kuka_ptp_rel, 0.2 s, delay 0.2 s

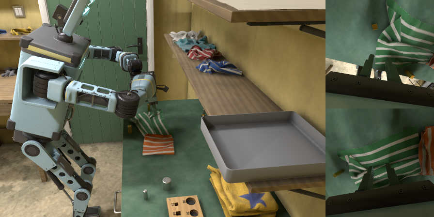R joints 96 14 -85 90 -112 84 72, 507 7 896, 15 9 -98, 6 -99 -8, 31. L joints 87 47 -77 120 -105 82 83, 420 154 898, 4 -21 -98, 22 -95 21, 31. Torso joints 449. Base. Camera 415 -1290 1600, 9 88 -47, 99 -11 0

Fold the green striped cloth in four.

R: PTP_REL {A1 0.42, A2 -7.70, A3 -0.23, A4 -14.22, A5 1.86, A6 0.34, A7 -6.67}
L: PTP_REL {A1 -1.93, A2 -2.54, A3 -2.08, A4 1.95, A5 -4.00, A6 1.18, A7 6.68}
SET_torso({t1 0.9})
